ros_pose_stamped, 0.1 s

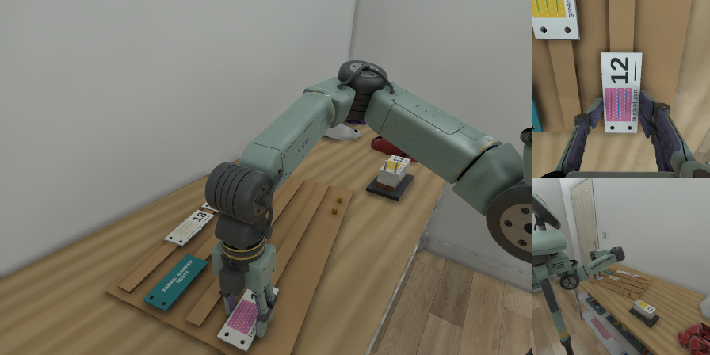R 538 290 33, 0 0 -100, -95 -30 0, 55. Base. Camera 296 501 479, 59 -64 -49, -73 -68 0
pose: {position: {x: 0.5381, y: 0.2898, z: 0.0328}, orientation: {x: 0.806, y: -0.592, z: 0.001, w: 0.000}}
gripper: {position: 0.0552}
base: {forward: 0.0000, left: 0.0000, turn_left: 0.000}

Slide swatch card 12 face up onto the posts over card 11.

pose: {position: {x: 0.5380, y: 0.2888, z: 0.0388}, orientation: {x: 0.806, y: -0.592, z: 0.001, w: 0.001}}
gripper: {position: 0.0465}
